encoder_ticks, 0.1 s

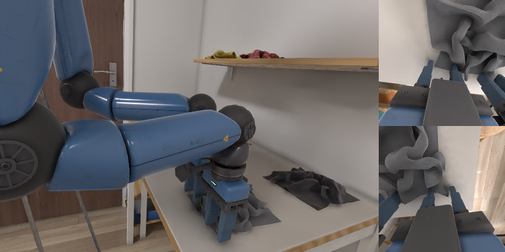R joints -13 -8 103 2 -94 13, 379 -137 20, 0 3 -100, 1 -100 -3, 41. L joints -35 3 91 1 -93 35, 390 -1 20, 0 -2 -100, 0 -100 2, 44. Torso joints 704. Base. Camera 134 -460 336, 43 87 -25, 90 -42 8
1896,1959,3216,2069,977,2197,41,1654,2082,3085,2055,985,2444,44,704,0,0,2048

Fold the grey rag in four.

1896,1959,3213,2069,980,2197,41,1654,2083,3082,2055,988,2443,44,704,0,0,2048
